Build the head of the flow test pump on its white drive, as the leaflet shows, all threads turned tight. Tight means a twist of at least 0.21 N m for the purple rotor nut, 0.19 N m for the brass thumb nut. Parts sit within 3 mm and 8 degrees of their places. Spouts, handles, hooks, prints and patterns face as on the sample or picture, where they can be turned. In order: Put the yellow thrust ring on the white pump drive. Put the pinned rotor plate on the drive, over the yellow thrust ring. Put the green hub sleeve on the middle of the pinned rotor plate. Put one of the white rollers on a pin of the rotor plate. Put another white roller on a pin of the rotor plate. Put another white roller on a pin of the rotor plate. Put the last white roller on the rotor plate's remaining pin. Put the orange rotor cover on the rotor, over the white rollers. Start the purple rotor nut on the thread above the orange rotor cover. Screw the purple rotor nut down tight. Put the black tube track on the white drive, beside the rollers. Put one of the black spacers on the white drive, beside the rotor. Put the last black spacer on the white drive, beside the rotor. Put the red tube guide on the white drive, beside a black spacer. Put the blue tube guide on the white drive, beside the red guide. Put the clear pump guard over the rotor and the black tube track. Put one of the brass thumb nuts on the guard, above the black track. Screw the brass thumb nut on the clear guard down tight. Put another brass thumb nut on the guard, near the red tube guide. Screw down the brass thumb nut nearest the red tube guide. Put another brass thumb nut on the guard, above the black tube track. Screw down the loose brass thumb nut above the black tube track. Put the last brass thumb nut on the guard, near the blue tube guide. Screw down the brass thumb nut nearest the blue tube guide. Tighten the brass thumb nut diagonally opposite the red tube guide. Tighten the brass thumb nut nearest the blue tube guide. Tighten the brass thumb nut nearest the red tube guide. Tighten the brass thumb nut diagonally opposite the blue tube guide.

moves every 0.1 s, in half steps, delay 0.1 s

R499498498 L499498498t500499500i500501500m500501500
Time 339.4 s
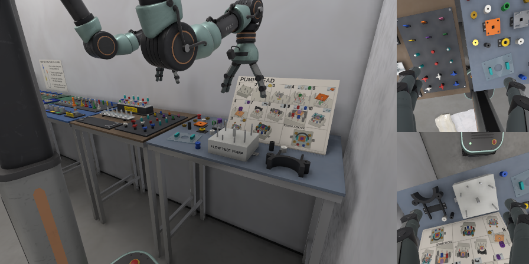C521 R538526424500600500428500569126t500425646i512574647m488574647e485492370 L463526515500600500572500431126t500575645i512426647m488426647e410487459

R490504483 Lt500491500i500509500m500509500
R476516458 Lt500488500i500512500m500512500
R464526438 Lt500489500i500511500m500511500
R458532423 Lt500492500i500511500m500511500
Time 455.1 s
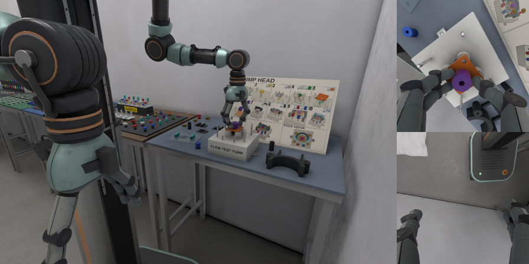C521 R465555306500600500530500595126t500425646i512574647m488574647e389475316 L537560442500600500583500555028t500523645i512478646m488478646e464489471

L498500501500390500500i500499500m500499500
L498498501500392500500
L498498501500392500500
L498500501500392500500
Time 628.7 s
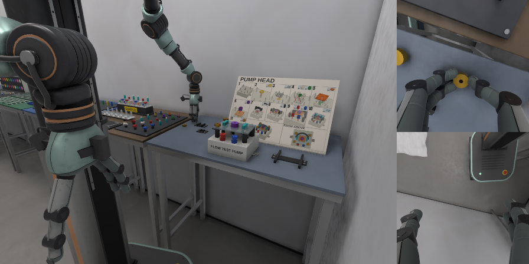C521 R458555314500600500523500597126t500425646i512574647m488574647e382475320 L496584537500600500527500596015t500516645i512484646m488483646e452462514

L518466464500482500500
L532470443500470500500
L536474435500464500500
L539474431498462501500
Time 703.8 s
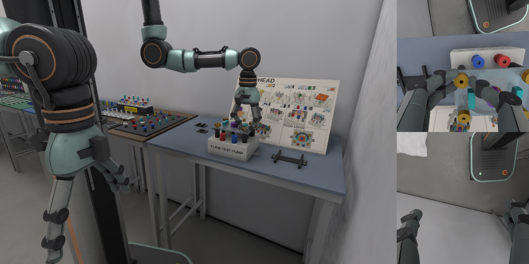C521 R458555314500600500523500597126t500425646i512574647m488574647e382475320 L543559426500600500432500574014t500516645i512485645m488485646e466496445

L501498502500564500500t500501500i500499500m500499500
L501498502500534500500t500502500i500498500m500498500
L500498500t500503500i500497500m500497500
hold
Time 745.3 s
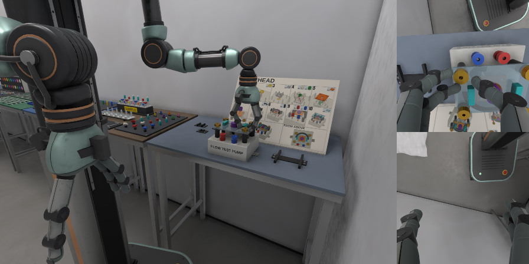C521 R458555314500600500523500597126t500425646i512574647m488574647e382475320 L543559426500600500413500549026t500522645i512477647m488480645e466496445

L498502497500400500500t500500501i500502500m500492503
L500498500500402500500t500496501i500505500m500504500
L498498501500406500500t500495500m500507499
L498498501500432500500t500494500i500505500m500504499
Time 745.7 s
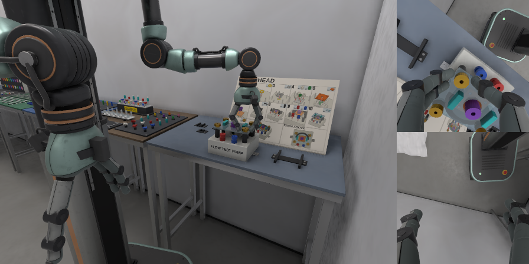C521 R458555314500600500523500597126t500425646i512574647m488574647e382475320 L543559425500600500402500478026t500520646i512481647m488471648e466496444

L497500502500470500500t500499500i500505500
Li500502500
L500500500500502500500t500491497i500506498m500508498
L500500500500504500500t500479491i500513494m500517495
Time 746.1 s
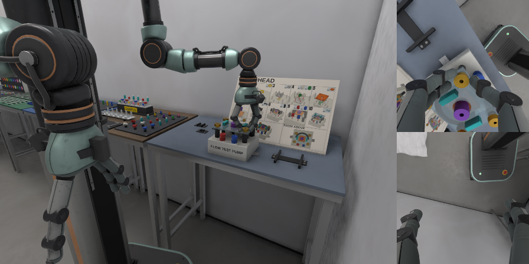C521 R458555314500600500523500597126t500425646i512574647m488574647e382475320 L543559425500600500406500466021t500518646i512483647m488476647e466496444

L500498500500506500500t500478489i500515493m500517494
L501498502500516500500t500479489i500517493m500513495
L500498504500528500500t500477488i500517493m500515494
L500496504500536500500t500475486i500519492m500517493
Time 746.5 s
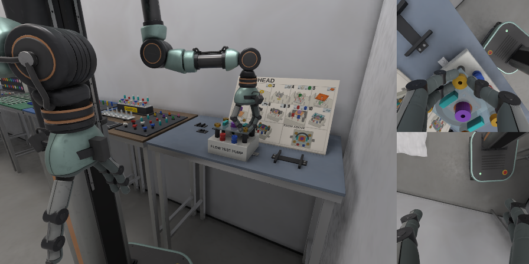C521 R458555314500600500523500597126t500425646i512574647m488574647e382475320 L542559425500600500403500477013t500514644i512486645m488482645e466496444

L502496503500538500500m500517493
L502496503499526498500
L501496502499512498500
hold
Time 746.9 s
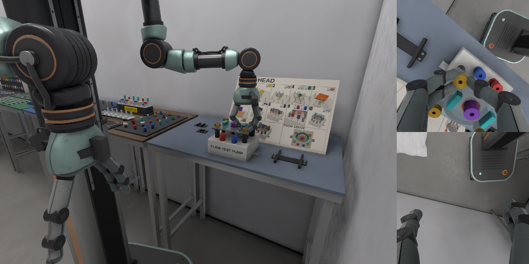C521 R458555314500600500523500597126t500425646i512574647m488574647e382475320 L542559425500600500400500495012t500514644i512485646m488483645e465496444

hold
L503498501500512500500
L501498502500524500500
L501496502500530500500
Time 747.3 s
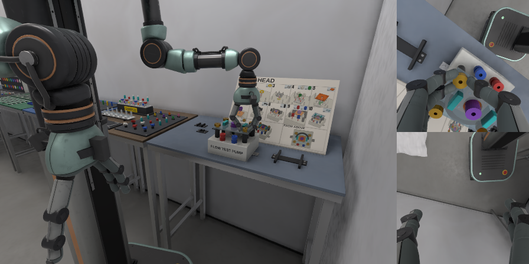C521 R458555314500600500523500597126t500425646i512574647m488574647e382475320 L542559426500600500400500503012t500514644i512485646m488484645e465496444

L502496499500528500500i500521490m500514494
L502498499500518500500
hold
hold
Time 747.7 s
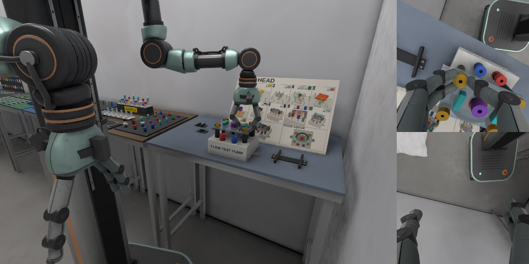C521 R458555314500600500523500597126t500425646i512574647m488574647e382475320 L542559426500600500401500516012t500514644i512484646m488484644e466496444

L502498499t500481491i500517493m500510496
L503498501500500500500t500493497i500506498m500504499
Lt500501500i500499500m500499500
L501496502500500500500t500502500i500498500m500498500
L500494500t500502500i500497500m500496500
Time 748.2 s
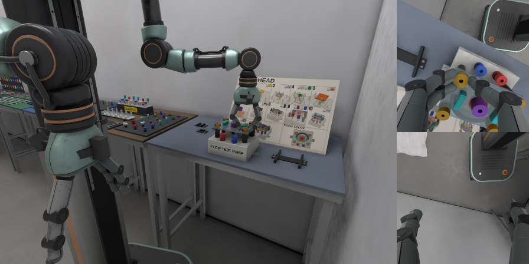C521 R458555314500600500523500597126t500425646i512574647m488574647e382475320 L543559426500600500401500515017t500517645i512483646m488483645e466496445

L498490501t500502499i500497500m500496500
L498482501
L497478502i500498500m500500499
L498484501t500503501i500498500m500500501
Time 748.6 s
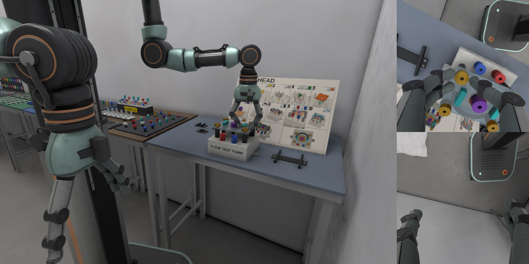C521 R458555314500600500523500597126t500425646i512574647m488574647e382475320 L543556426500600500401500515022t500519644i512480646m488480645e466496444

Lt500504501m500499501
Lm500498502
Li500499500
L497498502
L484494509499508498500
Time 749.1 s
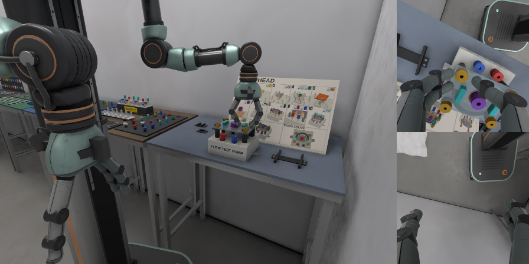C521 R458555314500600500523500597126t500425646i512574647m488574647e382475320 L542555426499600500401499515028t500523645i512478646m488478646e466496444

L470490520499518498500t500501500
L458486527500526500500
L451486531500532500500
L449492532500532500500
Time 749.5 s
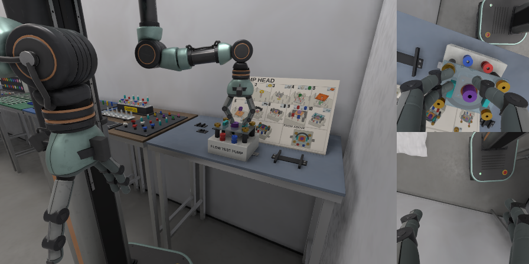C521 R458555314500600500523500597126t500425646i512574647m488574647e382475320 L535553431500600500405500533028t500523645i512478646m488478646e457496449

L448498534500532500500
L450504533500534500500
L452508532500532500500
L456510528500528500500
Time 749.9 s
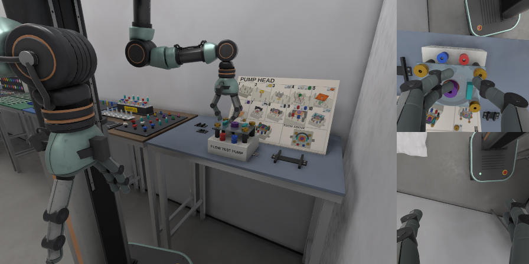C521 R458555314500600500523500597126t500425646i512574647m488574647e382475320 L523553438500600500416500555028t500523645i512478646m488478646e447494458

L465510523501522502500
L479506512501514502500
hold
L500500500500500500500
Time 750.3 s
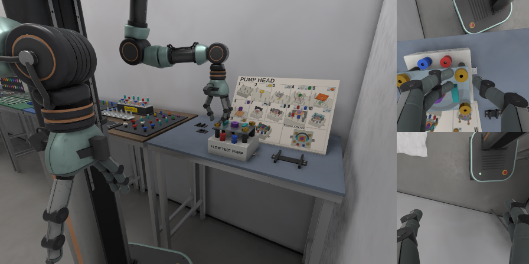C521 R458555314500600500523500597126t500425646i512574647m488574647e382475320 L519555441500600500423500564029t500523645i512478646m488478646e442493461

hold
hold
L500506500t500497499i500502499m500503499
L500512500t500501500i500499500m500500501
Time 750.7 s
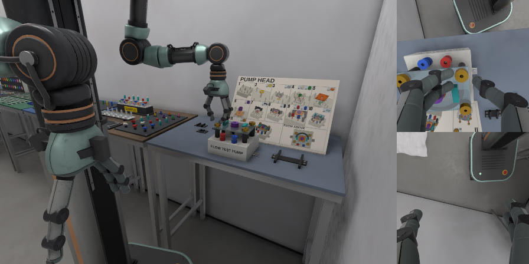C521 R458555314500600500523500597126t500425646i512574647m488574647e382475320 L519555441500600500423500564028t500523645i512478646m488478646e442493461

L500516500t500498500i500502500m500502500
L500516500t500499501i500502501m500502500
L500512500t500497501i500504501m500505500
L500506500t500496500i500504500m500505500
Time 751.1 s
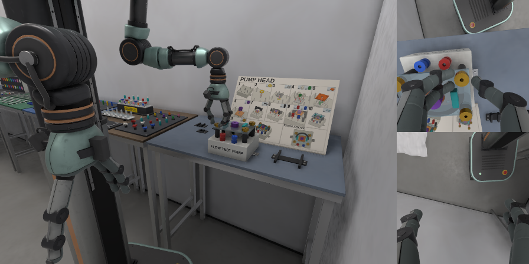C521 R458555314500600500523500597126t500425646i512574647m488574647e382475320 L519559440500600500423500564024t500521645i512480647m488481647e443493461

L500502500t500495500i500505500m500505500
L497500499t500495500i500505500m500505500
L497500499500502500500t500501500i500505500m500500499
Lt500494498i500505498m500505498
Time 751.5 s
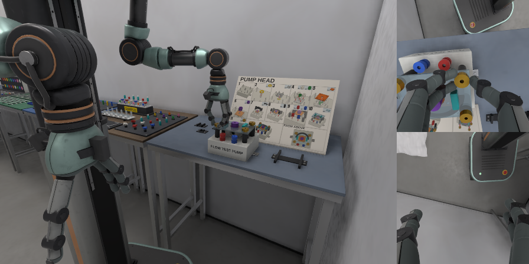C521 R458555314500600500523500597126t500425646i512574647m488574647e382475320 L519559440500600500423500564018t500519646i512484647m488483647e442493460

L498500501500504500500t500483492i500512494m500514494
L498500501500508500500t500473486i500519491m500522491
L498498501500520500500t500478490i500516493m500518493
L500498500500530500500t500481492i500514495m500517494
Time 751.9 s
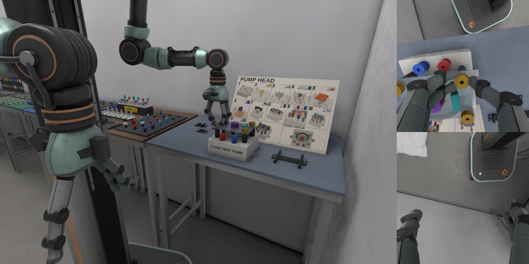C521 R458555314500600500523500597126t500425646i512574647m488574647e382475320 L518559440500600500428500570014t500516645i512487646m488484646e442493460

L501498502500536500500i500512495
L501498502500538500500t500480491i500513495m500518493
L500498500500538500500t500477489i500516493m500519492
L498498501500538500500t500476488i500518492m500519492
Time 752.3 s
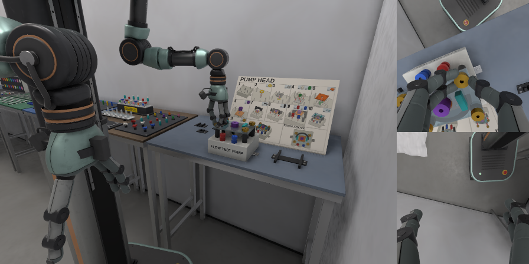C521 R458555314500600500523500597126t500425646i512574647m488574647e382475320 L519559441500600500450500587013t500516645i512486646m488487646e442493460

L497498499500538500500t500474486i500520491m500520491
L496498500500540500500i500521490m500519491
L496498500500538500500
L496498500500538500500
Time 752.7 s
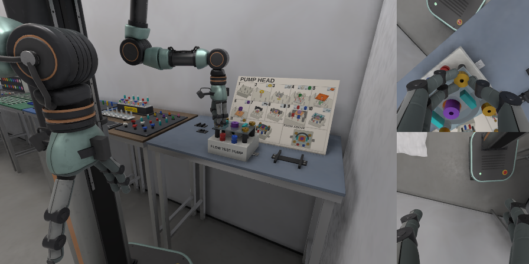C521 R459555314500600500523500597126t500425646i512574647m488574647e382475320 L519559441500600500476500597012t500516644i512485646m488488646e443493461

L496498500500540500500
L496498500501538502500
L495498499501524502500
Li500524489m500516492
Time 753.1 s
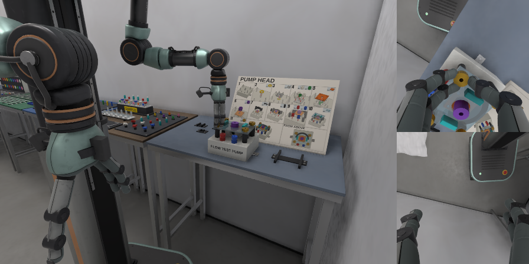C521 R459555314500600500523500597126t500425646i512574647m488574647e382475320 L520559441500600500499500600012t500516644i512484646m488490645e443493461

hold
hold
L491498501500512500500
L491498501500524500500
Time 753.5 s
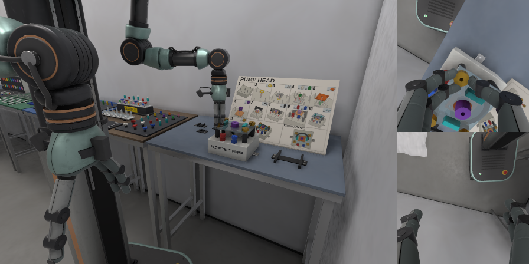C521 R459555314500600500523500597126t500425646i512574647m488574647e382475320 L520559441501600500504500600011t500515644i512483646m488490645e443493461

L491498501501528502500
L491498501499526503500i500526488m500512494
L489498502498516501500
L488498503500506500500m500509496
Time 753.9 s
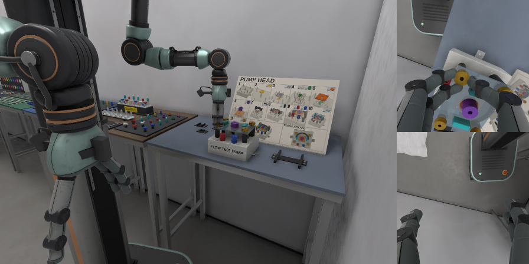C521 R459555314500600500523500597126t500425646i512574647m488574647e382475320 L520559440500600499521500598010t500515644i512483646m488493644e443493461

hold
hold
L489498502t500481491i500521492m500507497
L492498502501498502500t500493498i500507498m500502499
Lt500501500i500499500m500499500
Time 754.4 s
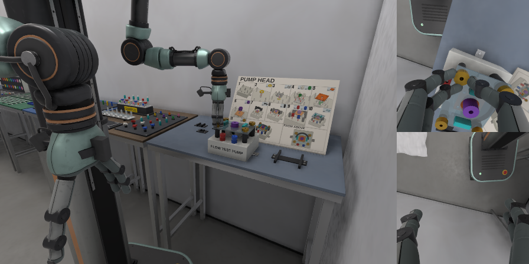C521 R459555314500600500523500597126t500425646i512574647m488574647e382475320 L520559440500600500521500598011t500515644i512482647m488493645e443493461

L491498501501498502500t500502500i500498500m500498500
L491496501t500503500i500498500m500497500
L492490502500498500500t500504500i500497500m500496500
L492480502t500506500i500496500m500488501
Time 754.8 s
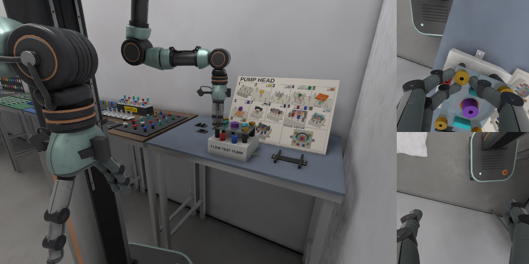C521 R459555314500600500523500597126t500425646i512574647m488574647e382475320 L520558440500600500520500598018t500519645i512479647m488489645e443493461

L492476502t500504501i500498500m500486501
L496484500m500488501
Lm500496501
L500498500t500501500
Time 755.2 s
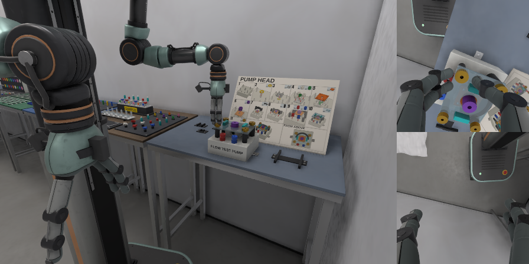C521 R458555314500600500523500597126t500425646i512574647m488574647e382475320 L519555441500600500520500598029t500523645i512477647m488476646e443493461

hold
L502498503m500501500
L510492517500496500500
L519486533500492500500
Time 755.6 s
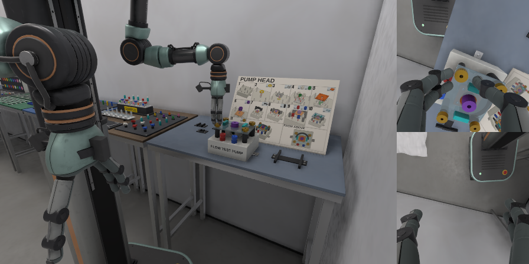C521 R458555314500600500523500597126t500425646i512574647m488574647e382475320 L520555442500600500519500598029t500524645i512477647m488477647e444493464

L534488554500488500500
L543496567500486500500
L538506561500488500500
L528510544500484500500
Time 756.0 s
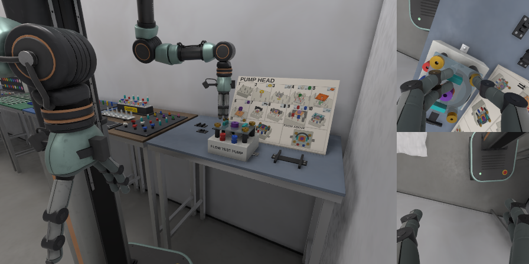C521 R458555314500600500523500597126t500425646i512574647m488574647e382475320 L528554455500600500510500600029t500524645i512477647m488477647e452489479

L512506521500448500500
L502502503500410500500
L497498499500392500500
L497498499500390500500
